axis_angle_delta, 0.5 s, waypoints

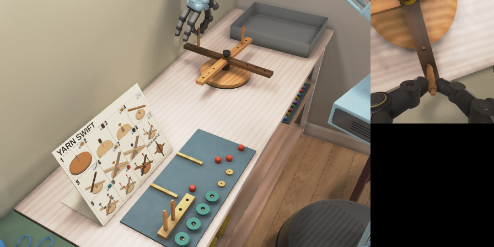R 949 -9 184, 1 8 -100, 10 99 8, 6, tips 0 -16 175, 30 97 176, 0 13 177, -30 95 176. Base. Camera -171 1125 1006, 55 -52 -65, -69 -73 -1

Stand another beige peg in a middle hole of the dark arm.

position: 0.4 0.1 -1.5; rotation: -0.06 1.00 0.03 2.3; gripper: 0.0; thumb: 0.0 2.5 -1.3; index: 0.0 0.0 0.0; middle: 0.0 -3.8 -2.3; ring: 0.0 0.0 0.0
base: 0.1 0.0 0.0
